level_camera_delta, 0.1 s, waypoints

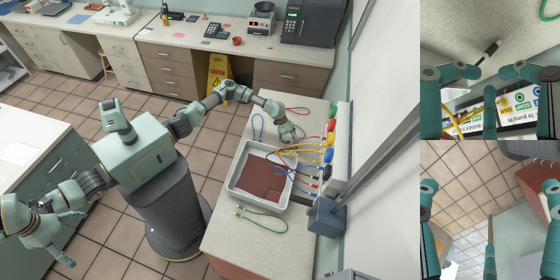R -505 690 170, 0 100 0, 99 0 11, 142, tips 0 -82 147, 71 41 147, -71 41 147. L 395 1056 769, 48 81 -33, 51 5 86, 26, tips 0 21 133, 19 -11 133, -18 -11 133. Base. Camera 1132, -6 79 61, 100 8 0

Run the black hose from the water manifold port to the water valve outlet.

R500500500501500500500 L500525503498498502501t500500500i500500499m500500500 B500501500
